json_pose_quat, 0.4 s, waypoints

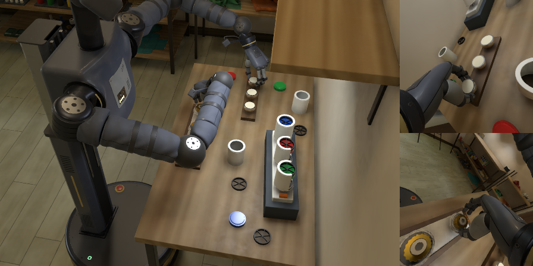R 341 194 61, -4 6 -100, -63 77 7, 43, tips 12 17 124, 24 75 125, 6 75 125, -10 41 64, -22 39 58. L 518 404 47, 2 -1 -100, -77 64 -2, 38, tips 15 -20 124, 24 -73 125, 7 -73 126, -10 -43 56, -22 -42 51. Base. Camera 572 -934 1075, -14 69 -71, 98 21 0
{"right": {"position": [0.341, 0.194, 0.061], "rotation": [0.010, 0.335, -0.941, -0.036], "gripper": 0.043, "thumb": [0.012, 0.017, 0.124], "index": [0.024, 0.075, 0.125], "middle": [0.006, 0.075, 0.125], "ring": [-0.010, 0.041, 0.064], "little": [-0.022, 0.039, 0.058]}, "left": {"position": [0.518, 0.404, 0.047], "rotation": [0.006, -0.423, 0.906, -0.007], "gripper": 0.038, "thumb": [0.015, -0.020, 0.124], "index": [0.024, -0.073, 0.125], "middle": [0.007, -0.073, 0.126], "ring": [-0.010, -0.043, 0.056], "little": [-0.022, -0.042, 0.051]}, "base": [0.000, 0.000, 0.000]}

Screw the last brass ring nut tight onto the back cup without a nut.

{"right": {"position": [0.338, 0.191, 0.061], "rotation": [0.012, 0.334, -0.942, -0.036], "gripper": 0.028, "thumb": [0.018, 0.022, 0.124], "little": [-0.021, 0.039, 0.058]}, "left": {"position": [0.517, 0.404, 0.047], "rotation": [0.006, -0.423, 0.906, -0.008], "gripper": 0.024, "thumb": [0.016, -0.035, 0.121], "index": [0.023, -0.065, 0.123], "middle": [0.006, -0.067, 0.124], "little": [-0.021, -0.041, 0.051]}}
